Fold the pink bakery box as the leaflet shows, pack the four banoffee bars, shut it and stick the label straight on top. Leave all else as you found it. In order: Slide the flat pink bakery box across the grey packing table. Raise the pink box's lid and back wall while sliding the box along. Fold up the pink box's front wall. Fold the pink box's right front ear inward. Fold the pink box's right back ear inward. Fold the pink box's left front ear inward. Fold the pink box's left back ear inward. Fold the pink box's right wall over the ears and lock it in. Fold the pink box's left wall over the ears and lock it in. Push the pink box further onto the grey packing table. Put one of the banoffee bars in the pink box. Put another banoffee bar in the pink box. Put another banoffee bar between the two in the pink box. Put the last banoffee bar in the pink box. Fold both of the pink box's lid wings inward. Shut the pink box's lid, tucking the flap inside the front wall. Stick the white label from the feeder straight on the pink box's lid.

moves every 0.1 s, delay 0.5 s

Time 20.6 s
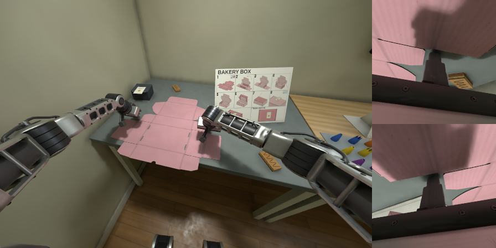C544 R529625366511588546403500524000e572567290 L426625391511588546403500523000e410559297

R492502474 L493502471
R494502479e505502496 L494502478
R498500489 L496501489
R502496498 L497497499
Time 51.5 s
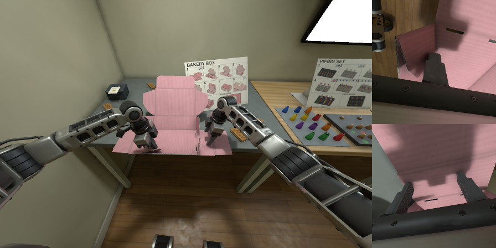C544 R526625354475597500499500400080e567573287 L463618332521598500501500600000e399566284

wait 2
L487497511501500500500
L473493519503500500500
L464494516504500499500
L460498509503499499500
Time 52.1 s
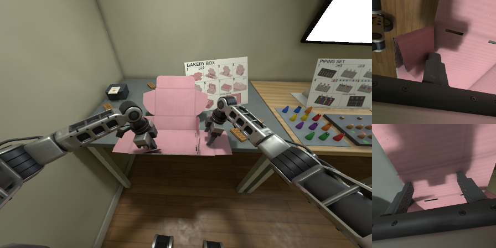C544 R526625354475597500499500400080e567573287 L463619333521598500501500600000e399566284

L453501513499493496500
L450501524496486491500
L459499537498478490500
L472497547501472491500
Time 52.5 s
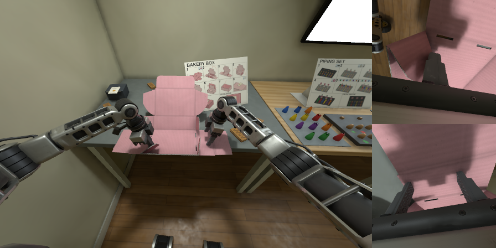C544 R526625354475597500499500400080e567573287 L453616338521598504501496600000e394563282

L481497555502471491500e513501516
L484499558503473491500e519501522
L492502558504479493500
L499504557504486495500
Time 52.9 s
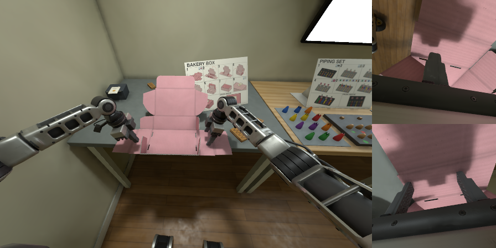C544 R526625354476597500499500400080e567573287 L434616347530595507481499598000e389560278

L510507550505491495500
L522510539506494493500
L528511520505499494500
L528509498504506495500
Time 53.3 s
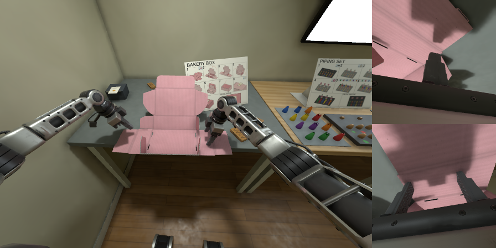C544 R526625354475597500499500400080e567573287 L426615370537590524445500584000e397561287

L521506479503513497500
L512503468501518499500
R499513499500501500500 L513503463498511500500
L515502466497495501500
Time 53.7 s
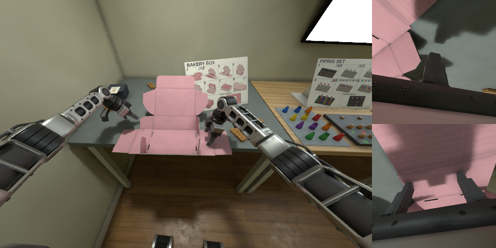C544 R526625354475597500499500400080e567573287 L433618386543584533438501579000e412561297

L518499469497484501500e469502470
L525501470496480502500
L534503475495480502500
R497513499 L543505484495480501500
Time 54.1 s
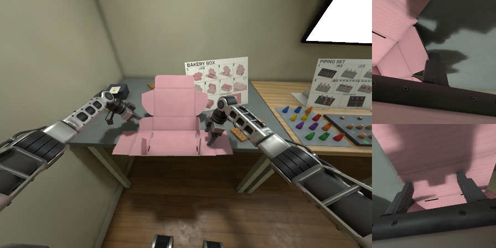C544 R527625354476597500501500400080e567573287 L437617375549582528452498588000e403566289

L543509493495480501500
L536506504497479502500
L532509511496480502500
R497513499 L527514517495482502500
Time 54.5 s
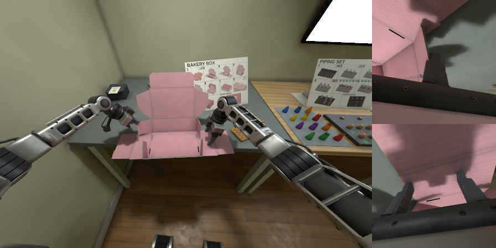C544 R527625354477597501500500400080e567573288 L443613364537585538430498571000e392564279

L520514517496486502500
L510509510498493501500
R497513499 L500501501500501500500
L489492491502508499500
